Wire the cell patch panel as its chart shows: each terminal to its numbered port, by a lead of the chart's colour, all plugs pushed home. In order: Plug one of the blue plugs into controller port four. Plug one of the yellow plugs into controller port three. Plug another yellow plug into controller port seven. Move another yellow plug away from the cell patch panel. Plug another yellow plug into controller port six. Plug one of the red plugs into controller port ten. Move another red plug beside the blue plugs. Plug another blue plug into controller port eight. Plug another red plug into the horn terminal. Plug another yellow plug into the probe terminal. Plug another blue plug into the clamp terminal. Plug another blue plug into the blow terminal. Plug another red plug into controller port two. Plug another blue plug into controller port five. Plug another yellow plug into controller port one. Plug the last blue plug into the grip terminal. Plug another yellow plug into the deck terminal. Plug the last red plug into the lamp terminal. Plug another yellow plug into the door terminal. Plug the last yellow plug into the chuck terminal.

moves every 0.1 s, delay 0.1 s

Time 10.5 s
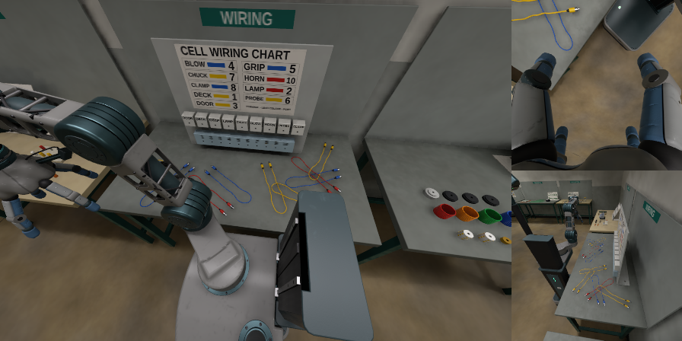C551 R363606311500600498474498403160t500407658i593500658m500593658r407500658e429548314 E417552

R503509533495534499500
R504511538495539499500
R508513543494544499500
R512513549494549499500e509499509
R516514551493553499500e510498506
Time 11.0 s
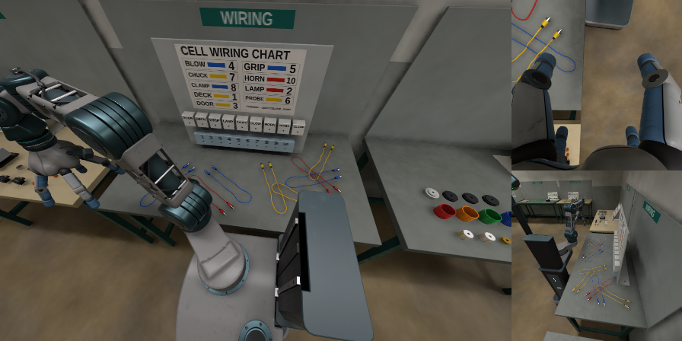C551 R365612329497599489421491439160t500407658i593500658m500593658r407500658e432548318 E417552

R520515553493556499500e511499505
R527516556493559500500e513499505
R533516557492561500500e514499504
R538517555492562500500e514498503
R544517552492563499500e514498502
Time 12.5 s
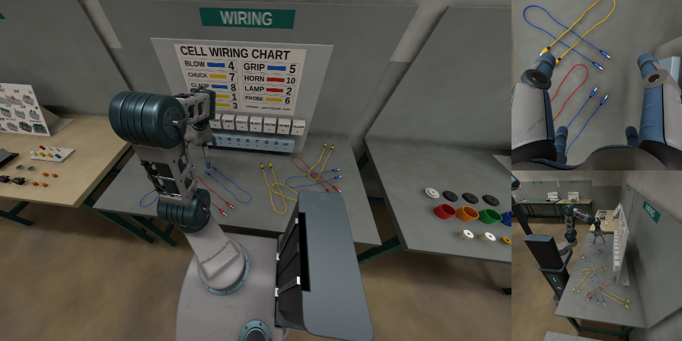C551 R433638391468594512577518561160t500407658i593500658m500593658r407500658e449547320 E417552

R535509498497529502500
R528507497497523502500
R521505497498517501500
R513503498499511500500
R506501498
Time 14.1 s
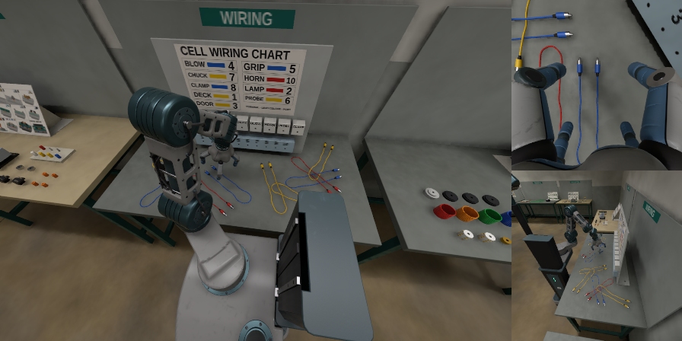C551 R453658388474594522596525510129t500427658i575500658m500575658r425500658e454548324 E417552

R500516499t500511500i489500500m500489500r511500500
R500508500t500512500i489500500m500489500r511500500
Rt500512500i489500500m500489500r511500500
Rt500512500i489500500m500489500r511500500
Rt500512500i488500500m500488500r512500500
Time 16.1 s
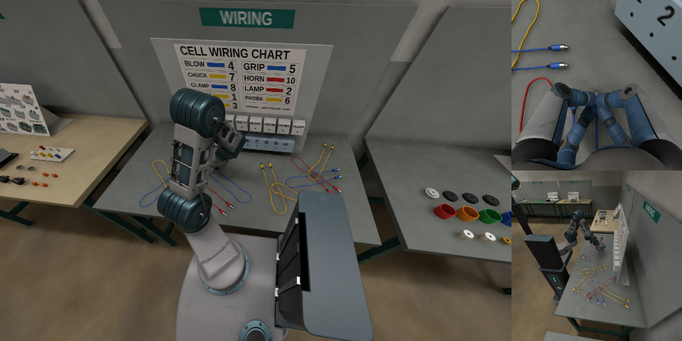C551 R441669399455580540589542515012t500483654i514500652m500515653r486500652e464556340 E417552

hold
hold
R500501500
R500503500
R500504500
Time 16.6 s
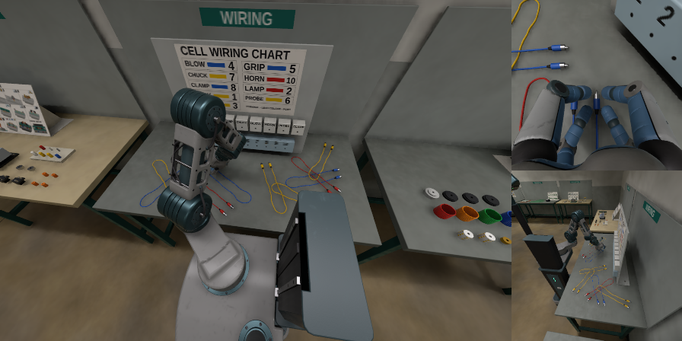C551 R441669400455580540589542515030t500475657i524500657m500524657r476500657e464556341 E417552

R500504500
R500503500
R500503500
R500503500
R500504500
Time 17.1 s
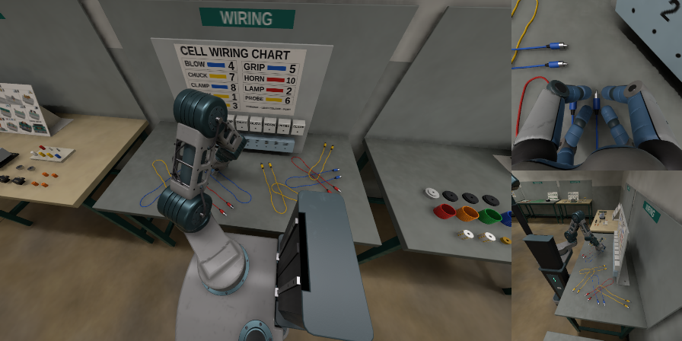C551 R441671400455580540589542515030t500475657i524500657m500524657r476500657e465557342 E417552

R500504500
R500504500
R500503500
R500503500
R500503500
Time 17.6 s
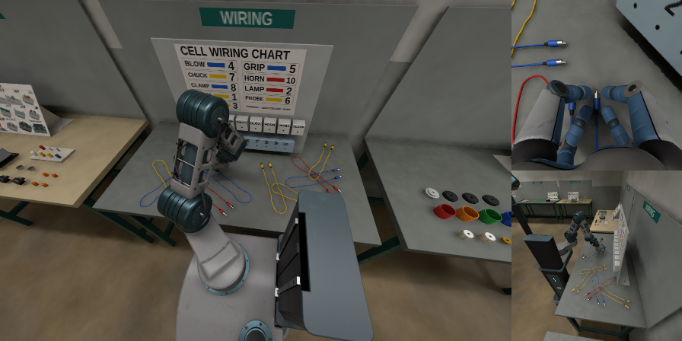C551 R441673400455580540589542515030t500475657i524500657m500524657r476500657e466559344 E417552

R500504500
R501504500
R501503500
R500503500
R500503499
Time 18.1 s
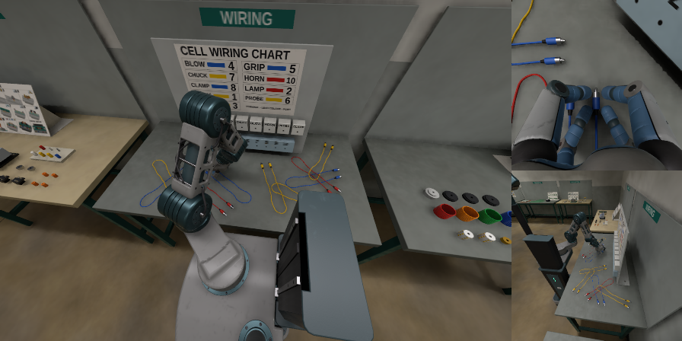C551 R441675400455580540589542515030t500475657i524500657m500524657r476500657e467560345 E417552

R500504499
R500500500
Rm500502501r498500501
Rr497500501
hold
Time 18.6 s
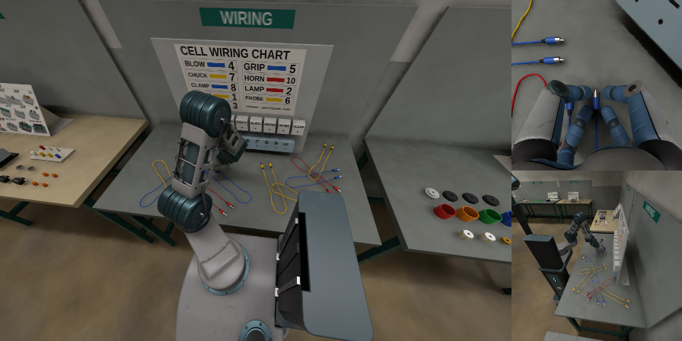C551 R441675400455580540589542515029t500475657i524500657m500524657r477500657e467560345 E417552

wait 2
R498500500t500501500i499500500m500499500r501500500
R497501500t500505498i491500497m500492497r508500497
Rt500513494i480500491m500481491r519500491
R500501500t500519490i471500483m500471483r529500483
Rt500517490i474500482m500472481r529500481
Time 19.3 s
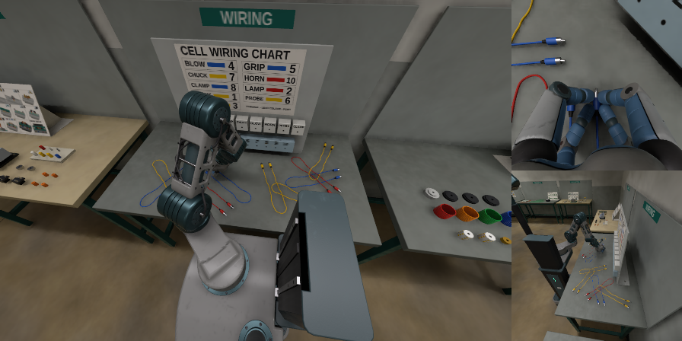C551 R441676400455580540589542515013t500485653i511500652m500517655r483500655e466560345 E417552

R500501500t500512494i483500488m500474483r526500483
R500501500
Ri485500490
Rt500510494
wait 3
R500497500
R500491499
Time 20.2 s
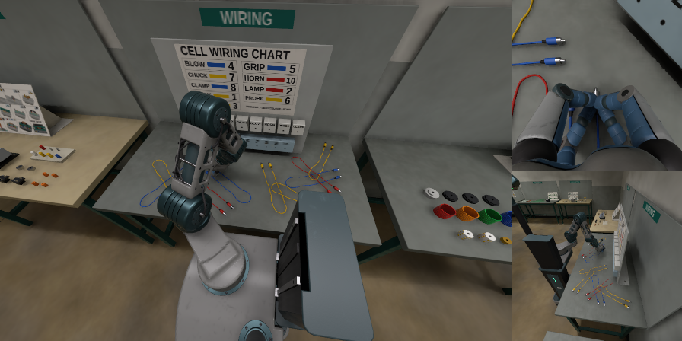C551 R441676400455580540589542515008t500489652i505500650m500515654r485500654e466560345 E417552

R499483499r527500482
R500476499500501500500
R502470500499506499500
R505468500497512498500
R507470500497519498500
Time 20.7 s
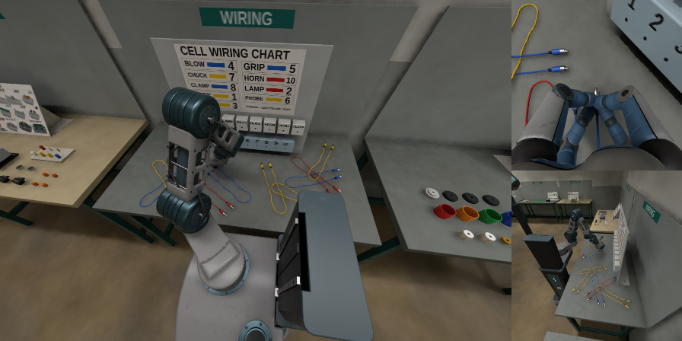C551 R441664399459581542590542509008t500489652i505500650m500516654r485500654e462554337 E417552

R510475501497525498500
R512481502498527498500
R513487503499527498500
R513492505500528498500i485500489
R513495507502528499500
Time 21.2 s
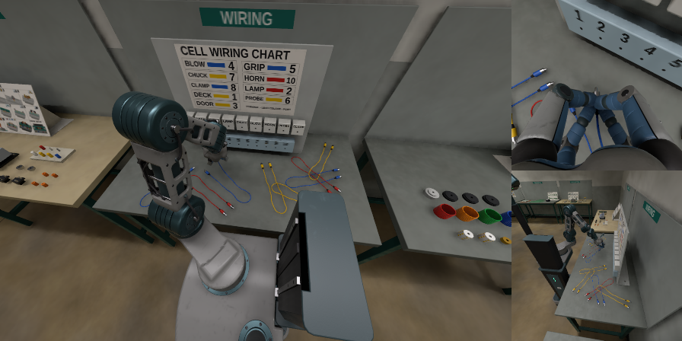C551 R448654401482584552586539467008t500489652i505500650m500516654r485500654e449548321 E417552

R513500510504527499500
R514505513506526500500
R512512517506523500500
R510517520505518500500
R506517518503511500500
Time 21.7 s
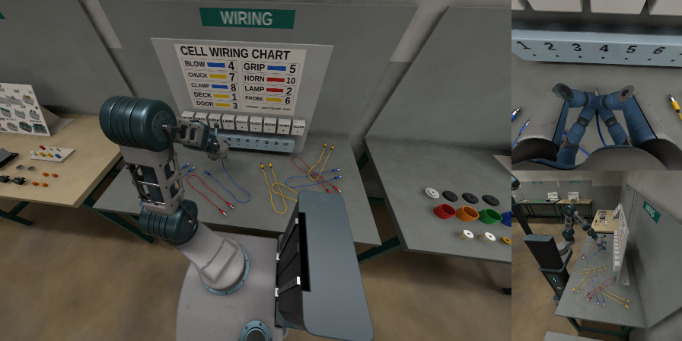C551 R456656408507579560563543436008t500489652i505500650m500516654r485500654e443549321 E417552

R504514514502505500500
R501508507
R500503502
hold
hold
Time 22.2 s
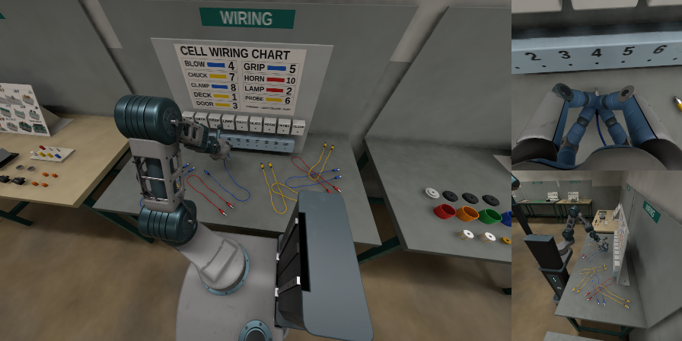C551 R457661412512578562559545432008t500489652i505500650m500516654r485500654e442553329 E417552

hold
hold
hold
R503500508500499499500
R505500515500497499500
R506500516500496500500
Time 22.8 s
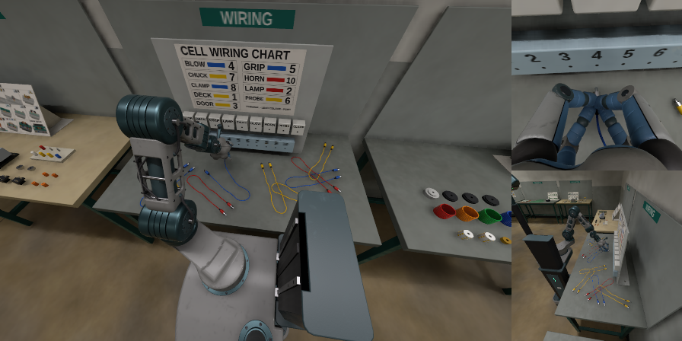C551 R458661414512578562560544433008t500489652i505500650m500516654r485500654e443553330 E417552

R505500513500497500500
R502499507
R500499503
hold
hold
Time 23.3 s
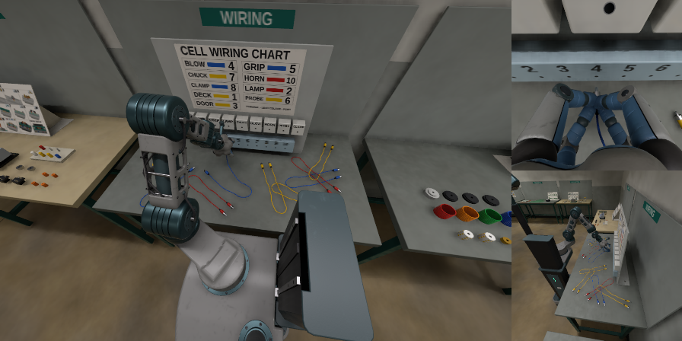C551 R459661419510578562562544435008t500489652i505500650m500516654r485500654e445554333 E417552

hold
hold
R500500505
R501500511
R502501512
R502500509501500501500
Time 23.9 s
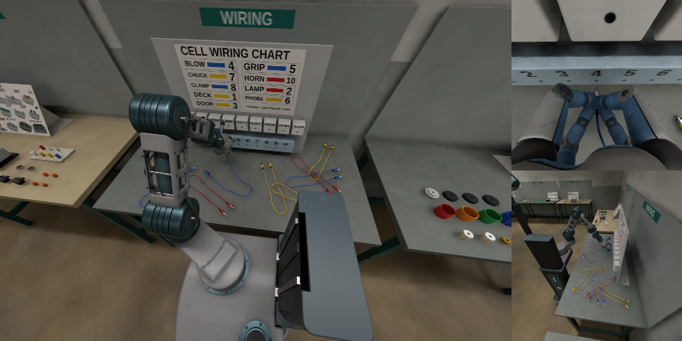C551 R460661422510578562562544435008t500489652i505500650m500516654r485500654e445555335 E417552

R501499506
R500499505500500500500
R500499504
R500497504
hold
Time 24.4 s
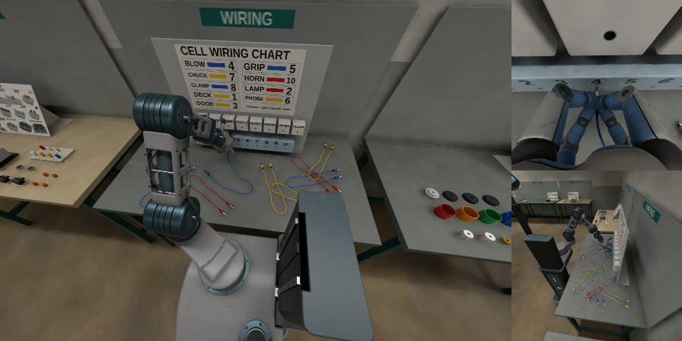C551 R460661424509578562562544435008t500489652i505500650m500516654r485500654e446556337 E417552

hold
hold
hold
hold
R501498505
R501497508
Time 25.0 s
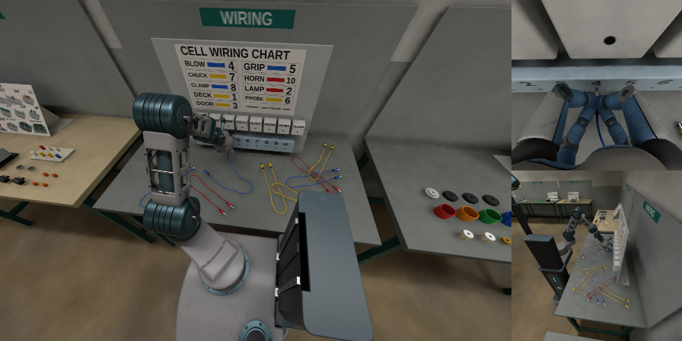C551 R460660425509578562562544435008t500489652i505500650m500516654r485500654e446556337 E417552

R501497510
R501498511
R502498510
hold
R501498506
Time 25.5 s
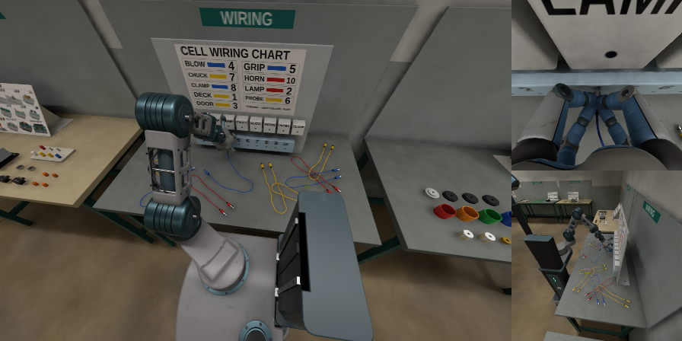C551 R460660427509579561562544435008t500489652i505500649m500516654r485500654e446556339 E417552

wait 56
R500499502501500500500
R500500499t500508495i488500491m500476485r524500485
Rt500503498i495500497m500484491r516500491
R499499498500500500500t500501500i499500500m500488494r511500494
R499494494t500498502i503500502m500493497r507500497
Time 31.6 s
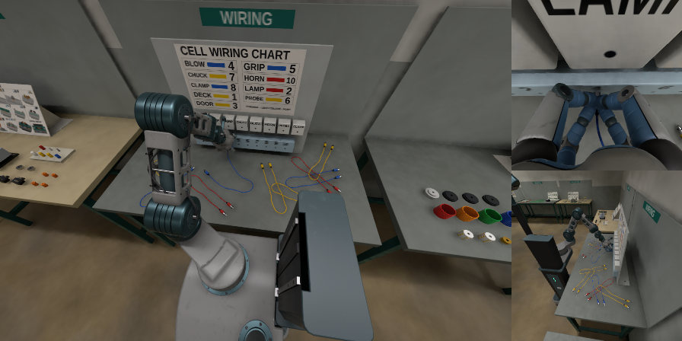C551 R460660426509578562562544435009t500488652i506500650m500516654r485500654e446556338 E417552

R498488489t500493504i511500505m500502501r498500501
R499485484t500490504i516500506m500508502r492500502
R502484483499499500500t500491503i515500505m500510503r489500504
R512480475497497500500i509500503
R523476464494495499500t500504500i498500501m500498501r502500501
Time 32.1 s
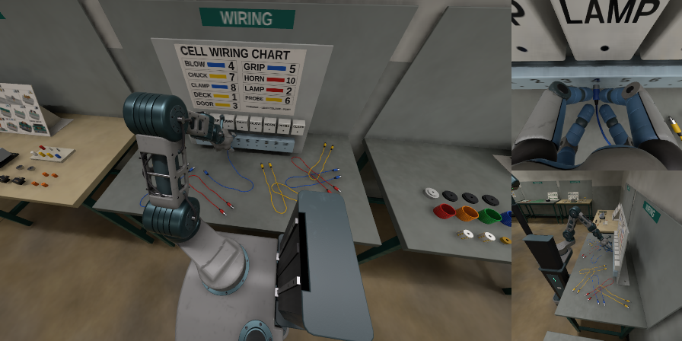C551 R460654421509579561562544435025t500477657i521500656m500521656r479500656e445552331 E417552

R535479460493493499500t500505500i496500501m500491501
R543486463492492499500t500505500i496500500m500496500r505500500
R548495468491492500500t500505500i495500500m500495500r505500500
R550500470490491500500t500501500i499500500m500499500r501500500
R552506472490490500500t500506497i490500495m500489495r509500495
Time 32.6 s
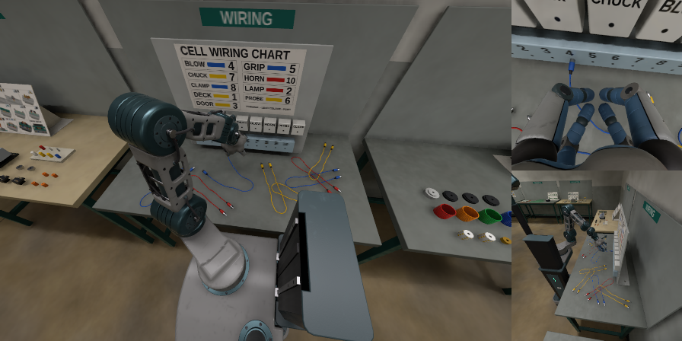C551 R477646402503585552570535438016t500482657i519500657m500517657r482500658e450547317 E417552

R553512474491490500500t500502500i497500500m500498500r503500500
R551520476491491501500t500508496i488500494m500489494r512500494
R547526479492492501500t500514492i479500487m500480487r521500487
R537531485494493501500t500498501i503500501m500503501r497500501
R525532490496495500500t500503499i493500497m500493497r507500497
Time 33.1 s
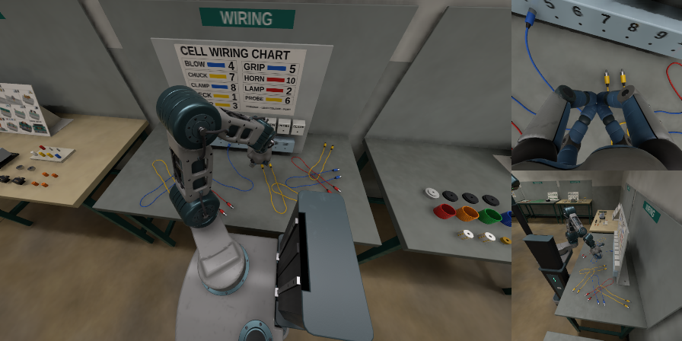C551 R503654389495592538580526446002t500489654i510500654m500510654r490500654e467548325 E417552

R513527494497497500500t500511494i482500489m500482489r518500489
R505519497t500516490i475500483m500474483r525500483e512508508
R502510499t500513492i479500486m500478486r522500486e503506503
R500504500t500511494i481500488m500480488r519500488
Rt500510494i482500489m500482488r518500489
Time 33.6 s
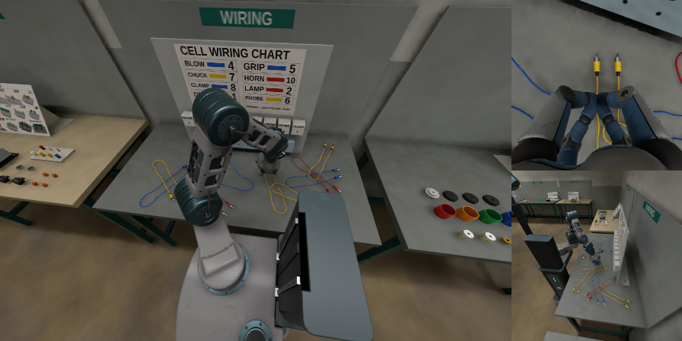C551 R510666386493594534583525449000t500490654i509500654m500509655r491500654e478553331 E417552

Rt500510495i483500490m500482489r517500490
Rt500509495i484500490m500483489r516500490
R498498504502500500500t500508495i485500491m500484490r515500491
R497496512506499501500t500508496i486500492m500485492r514500492
R496497521511499502500t500507496i487500492m500486492r513500492
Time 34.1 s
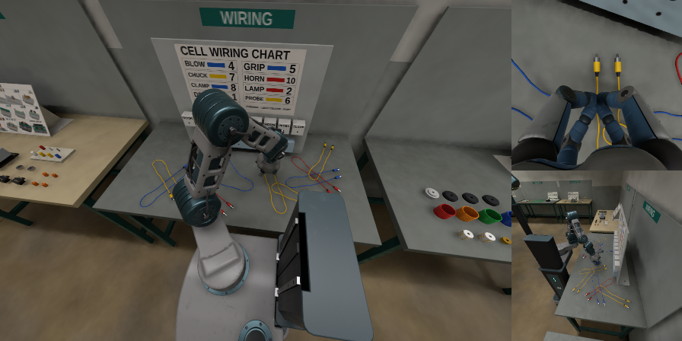C551 R510666386493593535583525450001t500490655i510500655m500510655r490500655e478553331 E417552

R495502529516499504500i487500492m500487492
R494510530516499504500t500505497i489500494m500489493r511500494
R495518525514500503500t500499500i498500498m500498498r502500498
R496520517510500502500t500490502i510500502m500510501r490500502
R499518507t500487502i514500502m500513502r486500502
